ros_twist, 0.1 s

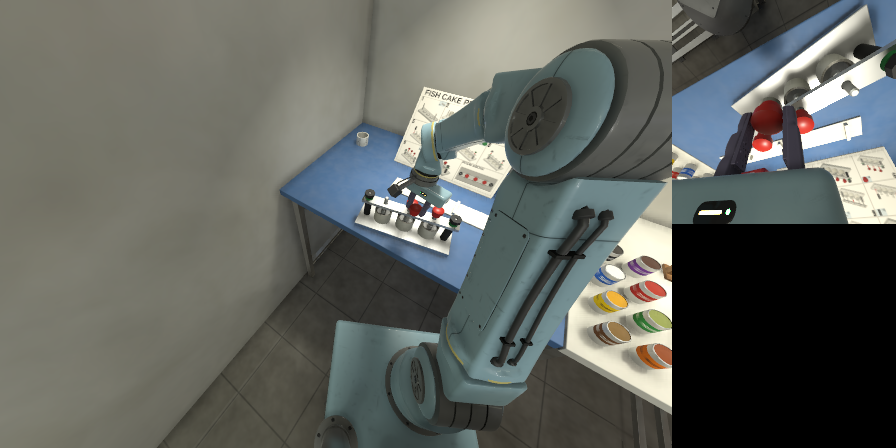R 470 38 169, -7 6 -100, 65 76 0, 32. Camera 14 194 637, 61 8 -79, 13 -99 0

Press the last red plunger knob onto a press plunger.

twist: {linear: {x: 0.164, y: 0.145, z: 0.057}, angular: {x: 0.00, y: 0.00, z: 0.00}}
gripper: {position: 0.000}
